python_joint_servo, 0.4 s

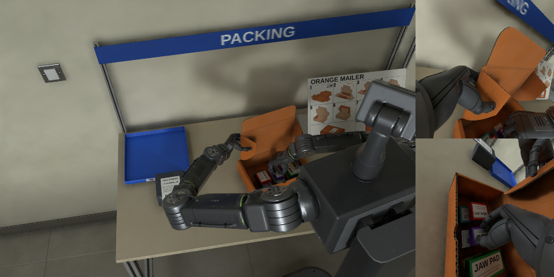R joints 43 31 -78 107 35 -59 26, 416 -6 60, -6 -7 -100, 65 76 -9, 18, tips 13 24 105, 18 55 105, 3 54 106, -10 55 102, -23 57 92. L joints 52 52 -80 95 142 -17 -10, 515 86 176, -18 -87 -45, -98 21 0, 31, tips 13 -17 104, 18 -60 105, 4 -60 105, -10 -57 102, -23 -58 92. Torso joints 832. Base. Camera -333 519 1327, 62 -20 -76, -36 -93 -5
right.servo_j([0.751, 0.545, -1.358, 1.870, 0.606, -1.033, 0.462])
right.gripper.move(0.018)
right.move_thumb(0.013, 0.024, 0.105)
right.move_index(0.018, 0.055, 0.105)
right.move_middle(0.003, 0.054, 0.106)
right.move_ring(-0.010, 0.055, 0.102)
right.move_little(-0.023, 0.057, 0.092)
left.servo_j([0.912, 0.915, -1.399, 1.650, 2.480, -0.292, -0.175])
left.gripper.move(0.031)
left.move_thumb(0.013, -0.017, 0.104)
left.move_index(0.018, -0.060, 0.105)
left.move_middle(0.004, -0.060, 0.105)
left.move_ring(-0.010, -0.057, 0.102)
left.move_little(-0.023, -0.058, 0.092)
torso.move(0.832)
base.move(0.000, 0.000, 0.000)

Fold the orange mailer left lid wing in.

right.servo_j([0.747, 0.540, -1.364, 1.850, 0.609, -1.030, 0.457])
right.gripper.move(0.024)
right.move_thumb(0.013, 0.023, 0.105)
right.move_index(0.019, 0.064, 0.107)
right.move_middle(0.003, 0.058, 0.107)
right.move_little(-0.023, 0.058, 0.092)
left.servo_j([0.850, 0.897, -1.324, 1.633, 2.477, -0.290, -0.169])
left.gripper.move(0.011)
left.move_thumb(0.013, -0.030, 0.102)
left.move_index(0.018, -0.052, 0.104)
left.move_middle(0.004, -0.055, 0.104)
left.move_ring(-0.010, -0.053, 0.102)
left.move_little(-0.023, -0.055, 0.092)
